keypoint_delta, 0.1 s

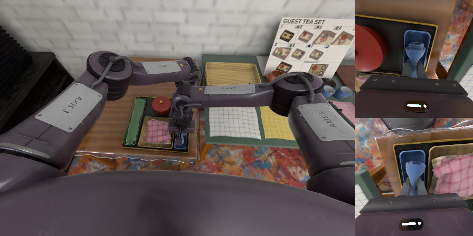R 19 646 279, 0 100 6, -100 0 7, 17. L 29 648 414, -1 100 -6, 100 0 -7, 15. Base. Head 3 60. Camera 1383, 0 87 50, 100 0 0

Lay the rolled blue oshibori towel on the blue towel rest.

R500500500510501499489501500 L500500500511500500489500501
